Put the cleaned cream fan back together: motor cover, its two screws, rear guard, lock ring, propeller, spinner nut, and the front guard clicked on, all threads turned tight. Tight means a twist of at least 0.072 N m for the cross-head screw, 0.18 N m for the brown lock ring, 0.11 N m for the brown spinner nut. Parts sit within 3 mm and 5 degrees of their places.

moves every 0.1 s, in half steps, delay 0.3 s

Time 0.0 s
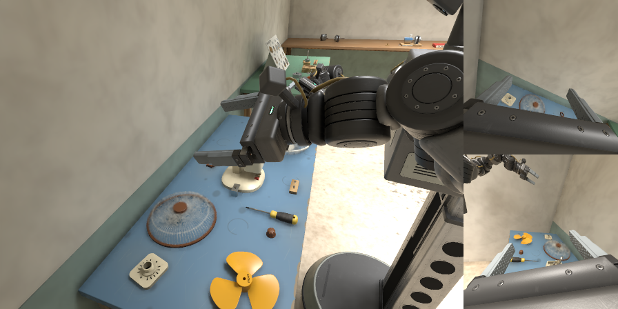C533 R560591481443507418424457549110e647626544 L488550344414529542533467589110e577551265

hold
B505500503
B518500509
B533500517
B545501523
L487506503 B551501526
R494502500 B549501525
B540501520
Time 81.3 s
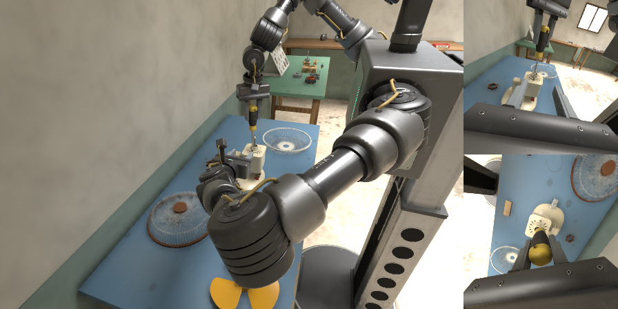C533 R514603467500600501401500486033e555497502 L504616427535518592594500465050e503574308

R502506499497618500500
R502506499497618500500
R500504497497616500500e490520519
R499504498497616500500
R499504498498616501500
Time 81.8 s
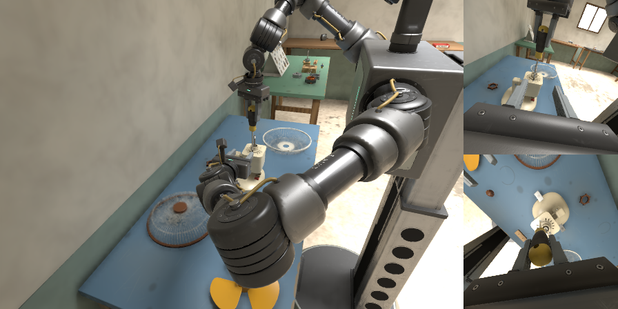C533 R515603467500600501436500577033e552502507 L504616427535518592594500465050e503574308

R499504498498616501500
R499504498498616501500e492520515
R499504498498616501500
R499504498498618501500
R497504500498616501500
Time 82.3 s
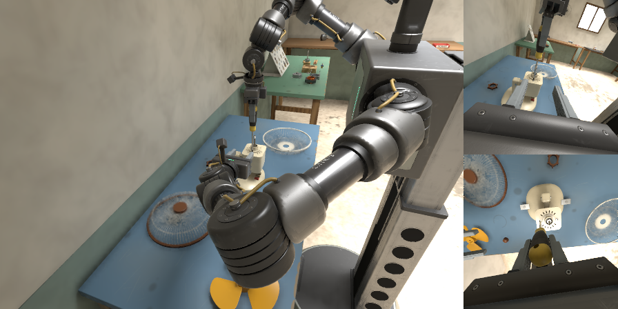C533 R515603466500600501532499595033e550507511 L504616427535518592594500465050e503574308

R497504500498618501500e492520512
R498504501500616500500e497512508
R498504501500616500500e497508505
R498504501500616500500
R498504501500616500500
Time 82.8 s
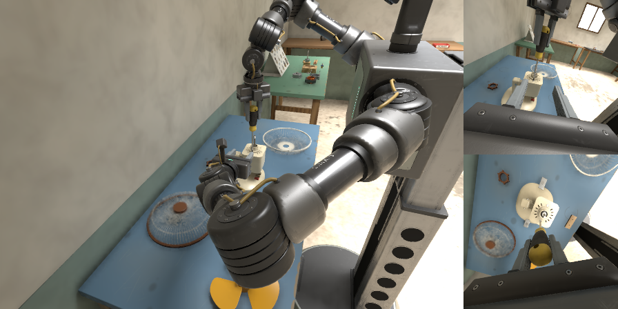C533 R515603466500600500598500521033e548511514 L504616427535518592594500465050e503574308

R498504501500616500500e492520509
R500504503500618500500
R500504503500618500500
R500504503500608500500e494518508
R500504503499572498500
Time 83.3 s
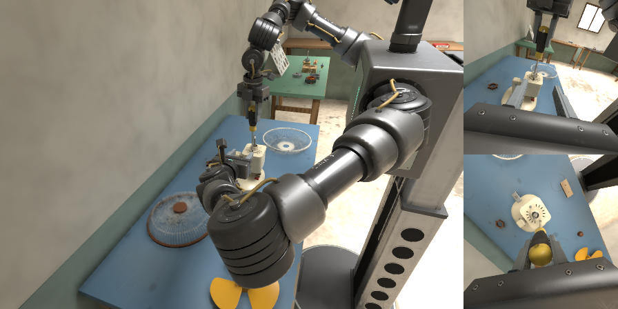C533 R514604466500600500569500428033e547515516 L504616427535518592594500465050e503574308

hold
R500502500500506500500
hold
hold
R500498500
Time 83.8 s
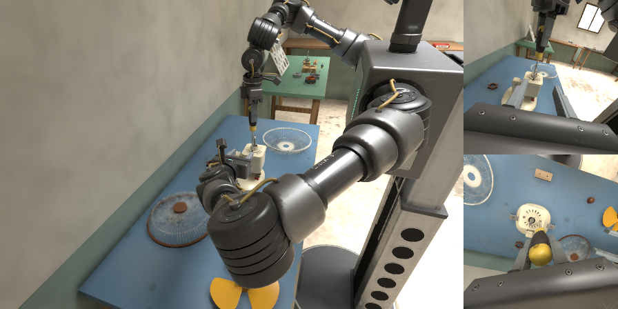C533 R514604467500600499515499401033e546518517 L504616427535518592594500465050e503574308

R500492500500494500500e509478492
R503492500500456500500e515464487
R503494500500412500500e512468487
R502498499500390500500
R500498500500386500500
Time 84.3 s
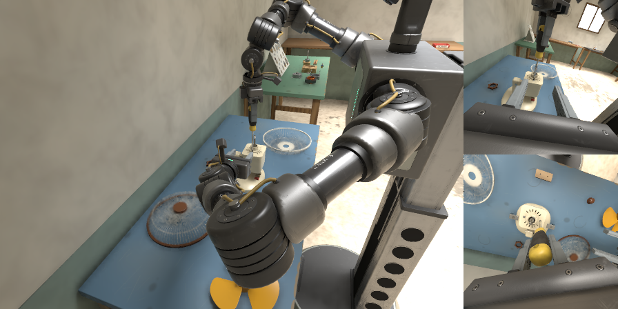C533 R514603466500600500519500402033e546516517 L504616428535518592594500465050e503574308

R500500503500386500500
R500498500500388500500
R503500500500386500500
R502500499498386501500
R501500502498386501500e511480491
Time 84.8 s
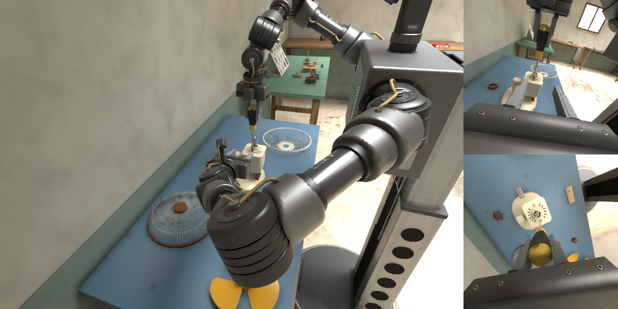C533 R514603466500600500592499461033e548511514 L504616427535518592594500465050e503574308

R501498502500386500500
R501498502500384500500
R500498500498384501500
R500500500498386501500e510480487
R500500500500386500500
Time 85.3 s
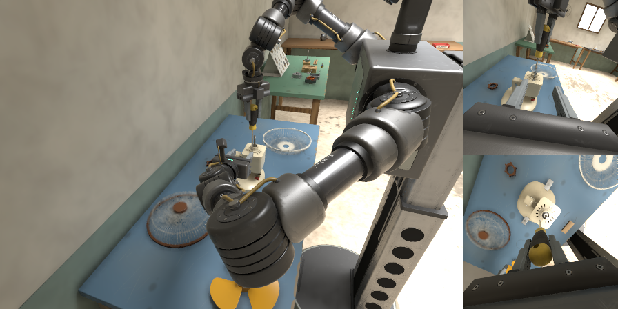C533 R515603466501600500582500558033e550506512 L504616427535518592594500465050e503574308

R500498500501386502500
R500498500498386501500
R500498500498386501500e511482485
R501500502500386500500
R501500502500384500500
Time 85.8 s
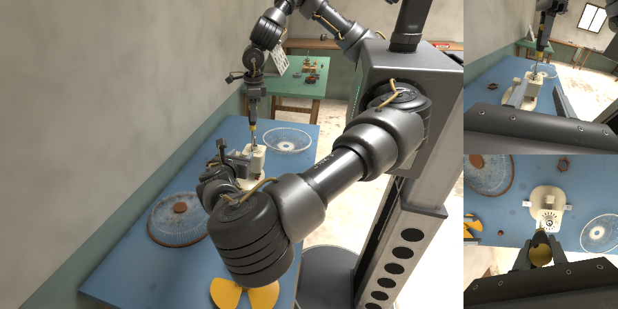C533 R514602466500600500492500600033e552502508 L504616427535518592594500465050e503574308

R500500500500386500500e510484481
R500498500498386501500
R501498502500386500500
R501498502500384500500e498502501
R498500501500392500500
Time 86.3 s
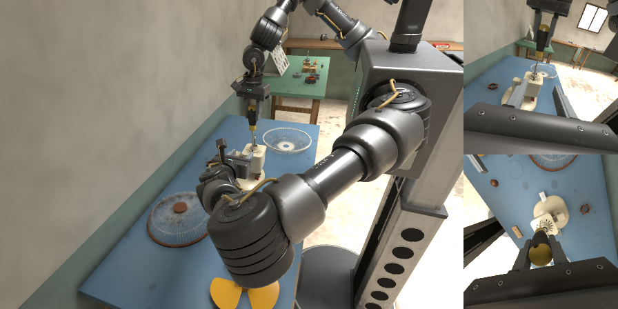C533 R514603467500600500411500546033e555498504 L504616427535518592594500465050e503574308

R498508501498432501500
R500512500500482500500
R502510499500540500500
R502506499500586500500
R502506499499610498500
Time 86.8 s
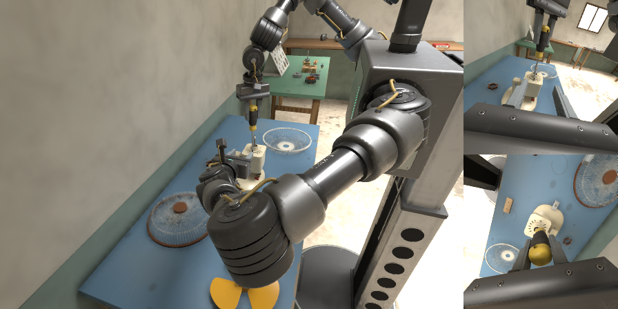C533 R514603467500600500405500467033e555497502 L504616427535518592594500465050e503574308

R500506500497616500500
R501506502497618500500
R502506499497616500500e490520522
R502506499497618500500
R500506497499618498500
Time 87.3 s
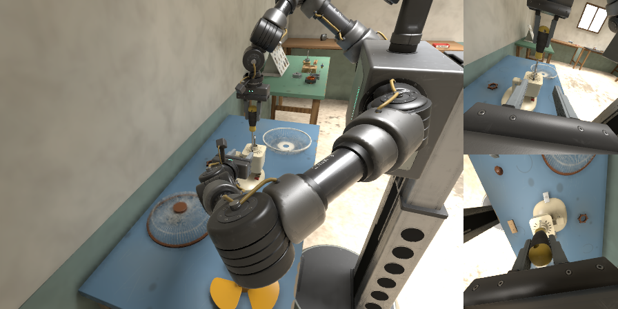C533 R514604467500600501410500544033e553500506 L504616427535518592594500465050e503574308

R499506498499618498500
R499506498497618500500e490520516
R500506500498618501500
R500506500498616501500
R499506498498616501500
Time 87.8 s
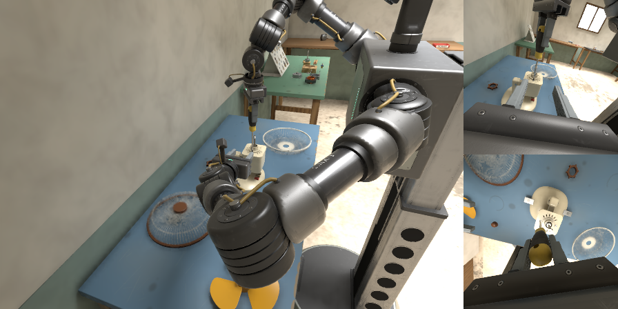C533 R515604467501600501492499600033e550505510 L504616427535518592594500465050e503574308

R497506500497616500500
R497506500500618500500e492520512
R499506498500618500500
R500506500500616500500e495512507
R498506501498616501500
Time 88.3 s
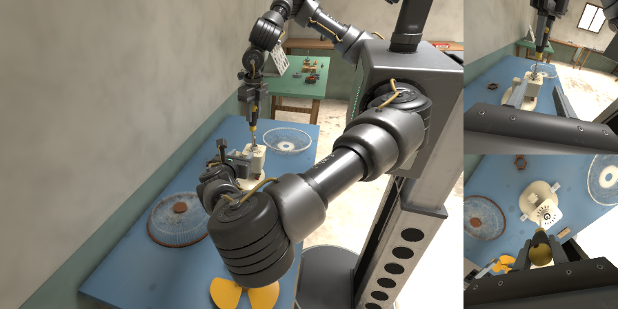C533 R515604466501600500581499559033e548510513 L504616427535518592594500465050e503574308

R498504501498616501500e495514510
R498504501500618500500
R498504501500618500500
R498504501500618500500e492520509
R498504501500616500500
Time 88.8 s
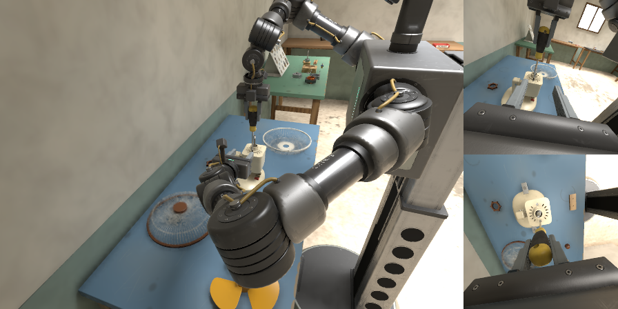C533 R515604466500600500592500462033e547513515 L504615427535518592594500465050e503574308

R500504503500608500500e498508504
R500504503500572500500
hold
R500504500500508500500
hold
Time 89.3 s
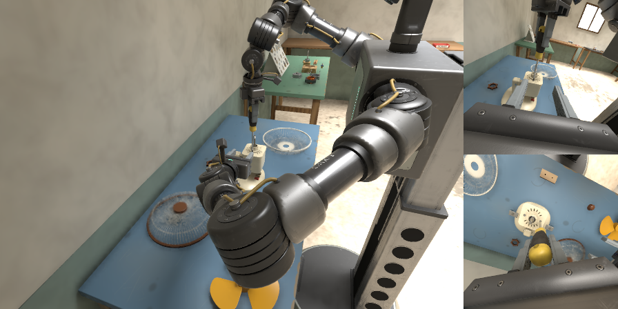C533 R514604466500600500521500402033e546517516 L504616427535518592594500465050e503574308

hold
R500498500
R500492500500494500500
R501492502500456500500
R501494502500414500500e509480495
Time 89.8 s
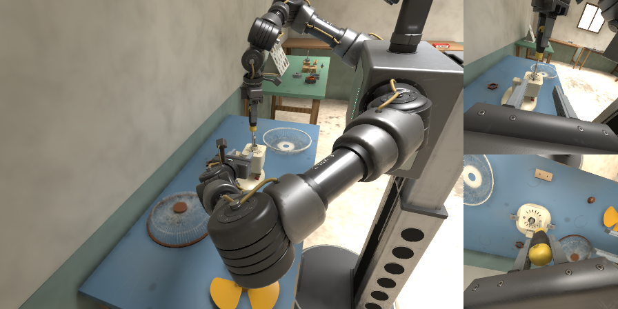C533 R514604466500600500514500401033e546517516 L504616427535518592594500465050e503574308

R501498502500390500500
R502498499500386500500
R502500499500386500500e508480491
R500500500500386500500
R500500500500386500500
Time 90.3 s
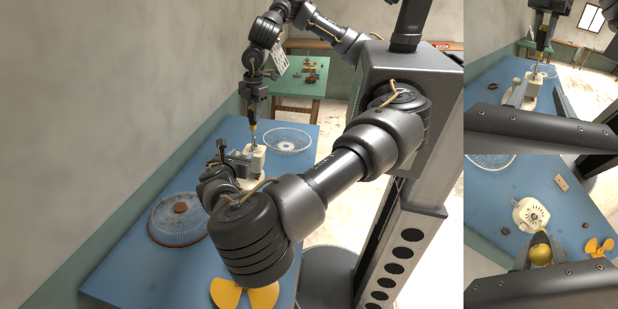C533 R514603466500600500569500428033e547514516 L504615427535518592594500465050e503574308

R500498500498388501500e511480491
R501498502498386501500
R503498500500386500500
R503500500500386500500
R500500500500386500500e508480485
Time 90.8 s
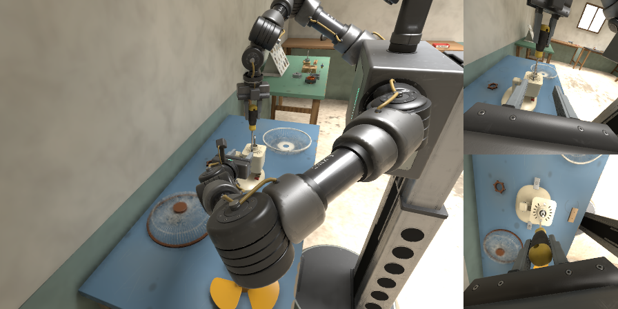C533 R514603466500600500598500520033e549509513 L504616427535518592594500465050e503574308

R500498500500384500500
R501498502498386501500
R501500502498384501500e511480485
R500500503498386501500
R498498501501386502500
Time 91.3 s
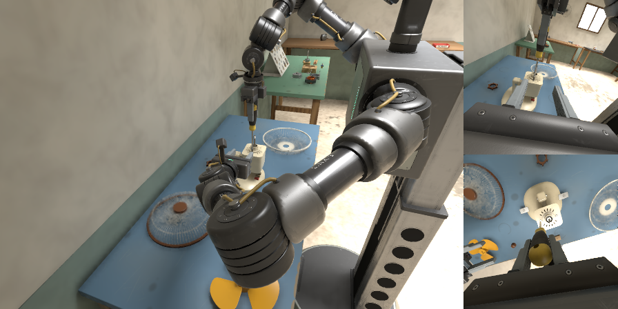C533 R515603466501600500533500594033e551504510 L504616427535518592594500465050e503574308

R500498500501386502500
R500500500500386500500e510482481
R500500500500386500500
R501500502500386500500
R501498502500384500500
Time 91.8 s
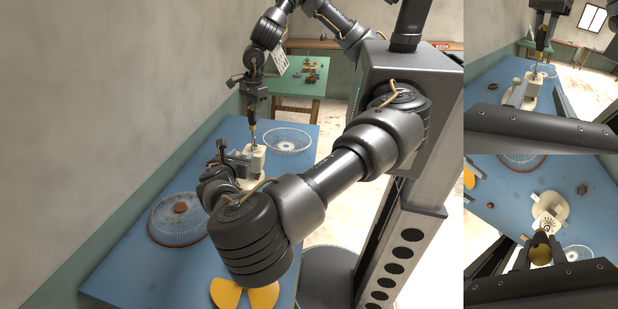C533 R514603467500600500437500577033e553500506 L504616427535518592594500465050e503574308

R500498500499384498500e502498499
R500500500500392500500
R499508498498430501500
R500512500500480500500
R500510500500540500500
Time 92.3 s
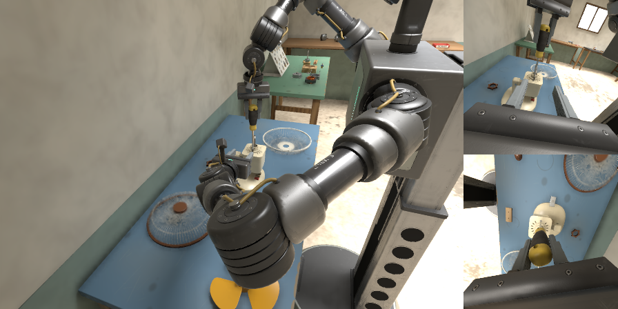C533 R514603467501600500401500486033e555497502 L504616427535518592594500465050e503574308

R502508499499588498500
R501506502499610498500
R501506502497616500500e490518522
R503506500497618500500
R502506499500618500500
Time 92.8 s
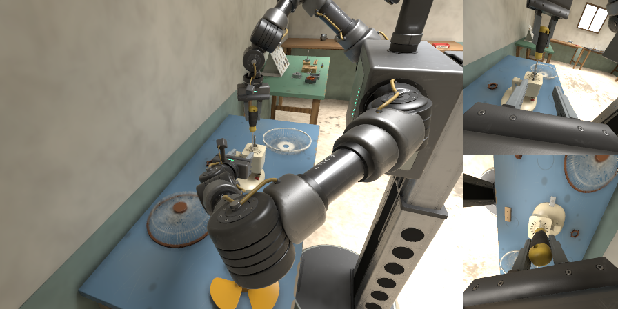C533 R514604467500600501400500505033e554498503 L504615427535518592594500465050e503574308

R500506497499618498500
R499506498499618498500e490522519
R500506500497616500500
R502506499498616501500
R502506499498616501500e490520516
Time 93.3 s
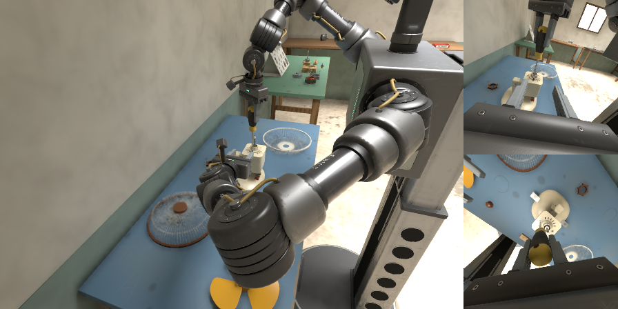C533 R515604467500600501453499588033e552503508 L504616427535518592594500465050e503574308

R499506498497618500500
R497506500497618500500
R499506498499618498500
R499506498500618500500e492520512
R500506500498618501500
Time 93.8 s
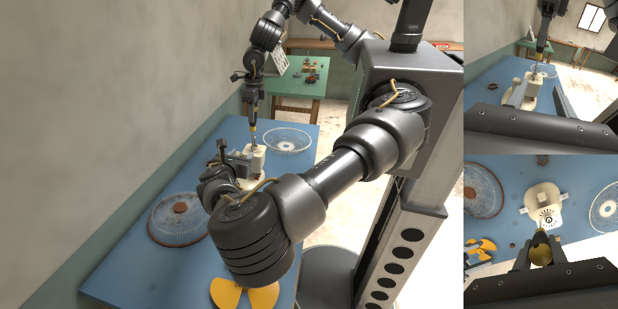C533 R515604466500600500550500586033e550507511 L504615427535518592594500465050e503574308

R500506500498618501500
R498504501500616500500e495512507
R497504500499616498500
R498504501500618500500e494514508
R500504500500616500500
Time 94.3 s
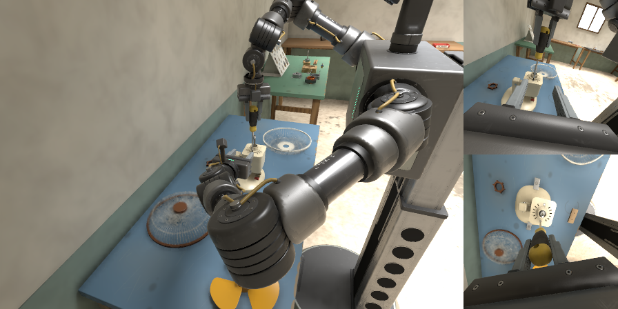C533 R515604466500600500600500501033e548512514 L504615427535518592594500465050e503574308

R498504501500618500500
R498504501500616500500e492520509
R500504503500610500500
R500504503500572500500
hold
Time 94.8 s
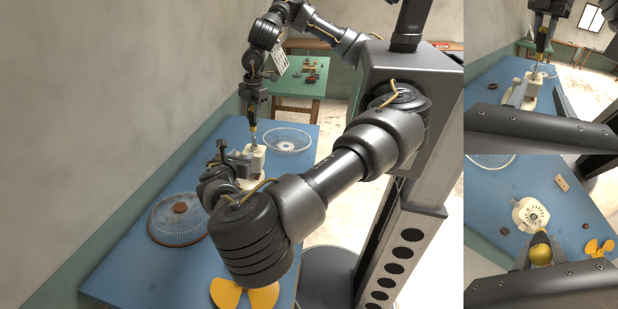C533 R514604466500600500553500415033e546516516 L504616427535518592594500465050e503574308

R501504502500508500500
hold
hold
hold
R498498501
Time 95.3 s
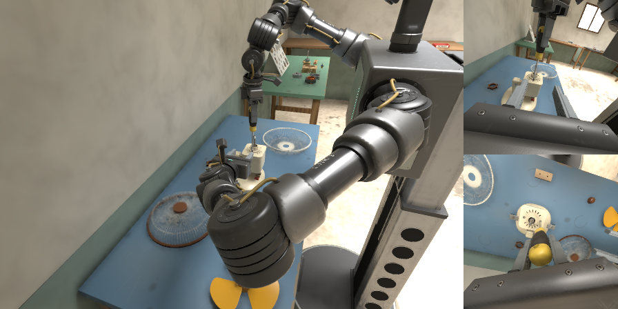C533 R514604466500600500514500401033e545518517 L504616427535518592594500465050e503574308

R500492500499494498500
R500492500500456500500e507484496
R501494502500412500500e510478494
R503498500500390500500
R502498499500386500500
R502500499500386500500e508480491
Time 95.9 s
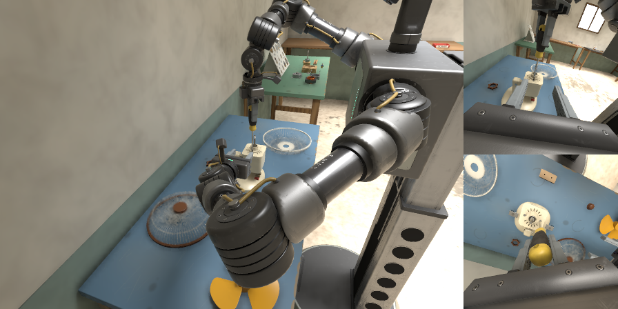C533 R514603466500600500534500406033e546517517 L504616428535518592594500465050e503574308

R500500500498386501500
R500498500498386501500
R501498502500386500500e509480489
R501498502500386500500
R501500502500384500500
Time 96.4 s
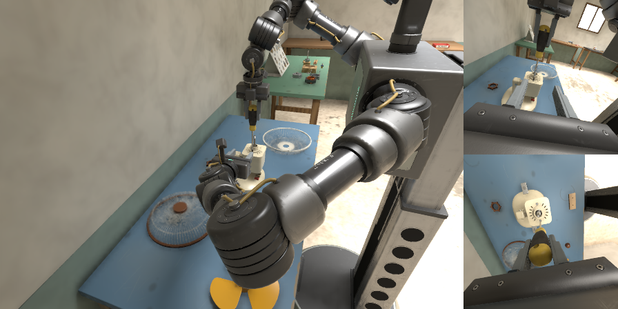C533 R514603466500600499599500490033e548511515 L504616427535518592594500465050e503574308

R500500500498386501500e508480488
R500500500498386501500
R501500502500386503500
R501498502501386502500
R500498500500386500500e510480484
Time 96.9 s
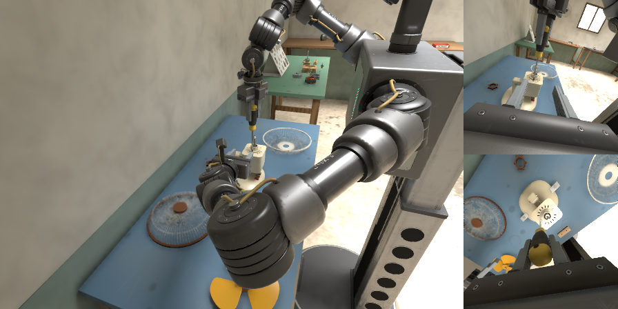C533 R514603466501600499568500573033e550507512 L504615427535518592594500465050e503574308

R500498500500386500500
R500500500500384500500
R501500502500384500500e510482484
R500500503498386501500
R500498500498386501500
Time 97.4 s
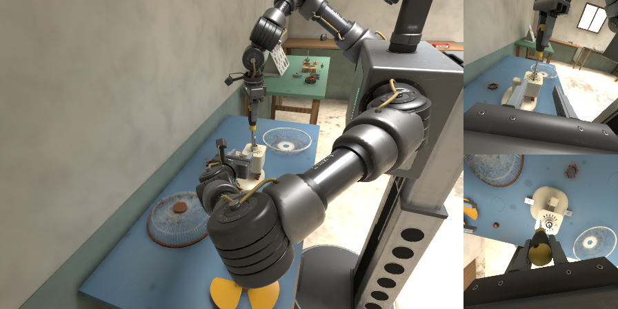C533 R515603466500600500472500596033e552503509 L504616427535518592594500465050e503574308

R500498500500386500500e509482479
R500500500500386500500
R500498500500386500500e505490488
R500500500500392500500e500500497
R500506500500432500500
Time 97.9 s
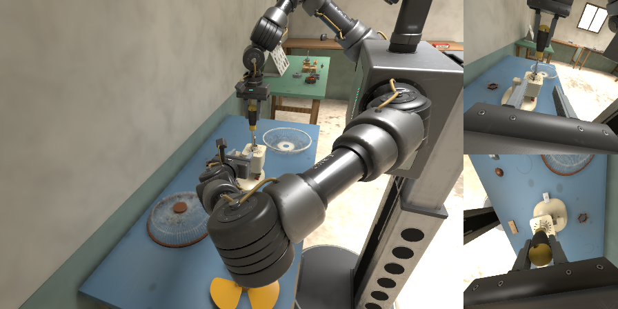C533 R514603467500600500404500527033e554498504 L504615428535518592594500465050e503574308

R500512500500480500500
R501510502500540500500
R503506500500586500500
R503506500499610498500
R500506500497616500500
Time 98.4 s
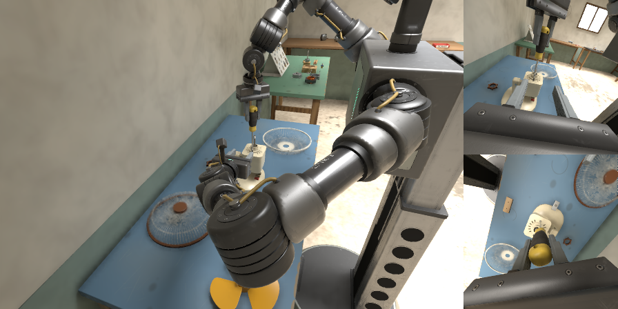C533 R514604467500600500404500471033e554498503 L504616427535518592594500465050e503574308

R500506500497616500500e490520519
R500506500499618498500
R502506499499618498500
R502506499500616500500
R500506500498618501500e490520516
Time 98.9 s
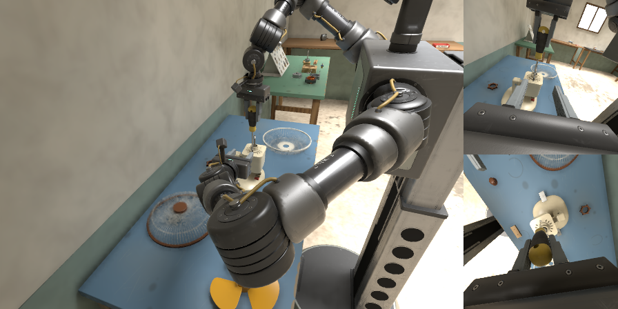C533 R514604467500600500421500562033e552502507 L504616427535518592594500465050e503574308

R500506500497618500500
R499506498497618500500
R499506498500616500500
R499506498500618500500e492520512
R499506498498616501500
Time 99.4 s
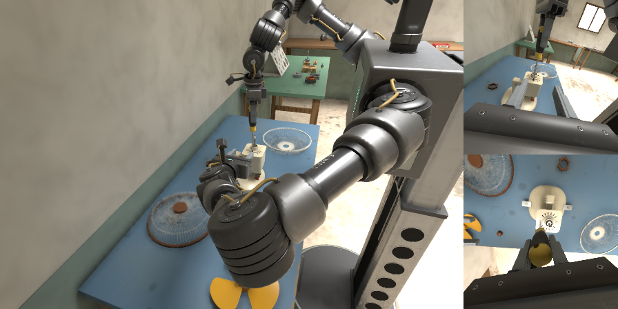C533 R515604467500600500512500599033e550506511 L504615427535518592594500465050e503574308

R500506500498616501500
R498506501498618501500e490522513
R498506501497616500500e495512507
R497506500499616498500
R499506498500616500500e494514505
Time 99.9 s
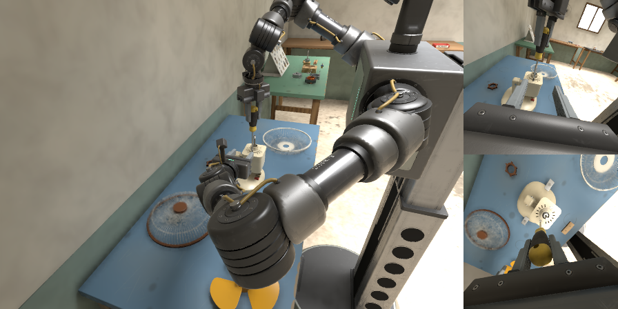C533 R515604466500600500591500541033e548511514 L504615427535518592594500465050e503574308

R500506500500616500500
R498504501500616500500
R498504501499618498500
R498504501499616498500e495516510
R500504503500610500500e498506504
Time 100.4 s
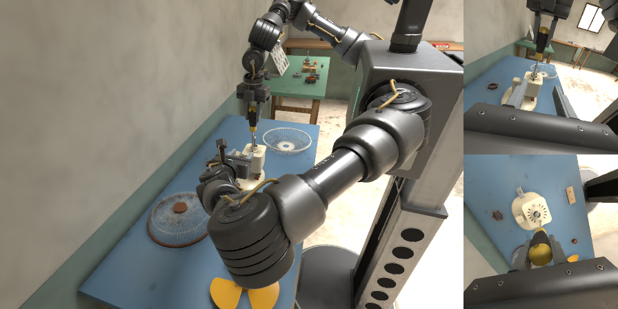C533 R514604466500600500576500435033e546515516 L504616427535518592594500465050e503574308

R501504502500572500500
R501504502500530500500
R500504500
hold
hold
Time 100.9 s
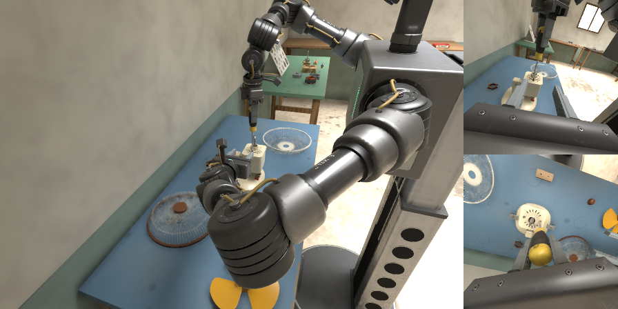C533 R514604466500600500515500401033e546517517 L504615427535518592594500465050e503574308

R500498500
R500492500500494500500
R500492500500456500500
R503494500500414500500e509480495
R503498500500392500500
R500498500498386501500
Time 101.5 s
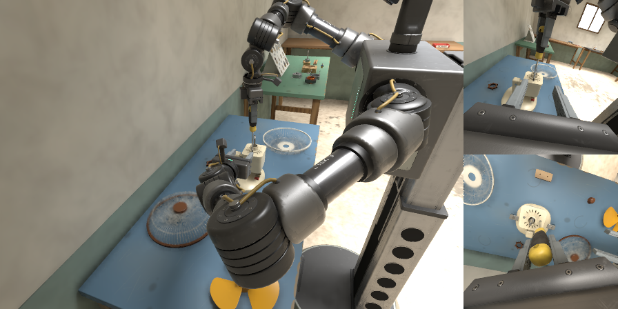C533 R514604466500600500516500401033e546517517 L504616427535518592594500465050e503574308

R500500500498384501500e509480492
R500500500500386500500
R503498500500384500500
R502498499500386500500
R501500502500386500500e509478489
